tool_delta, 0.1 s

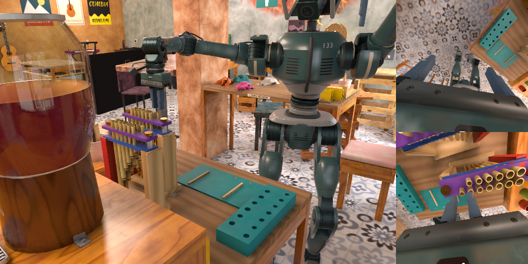R -153 271 1046, 0 100 0, -76 0 64, 22. L 494 3 823, 0 100 0, -96 0 29, 110. Base. Camera 615, -1 34 94, 100 2 0

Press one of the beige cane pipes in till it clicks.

R500500506500500500496 L500500500 B500500500
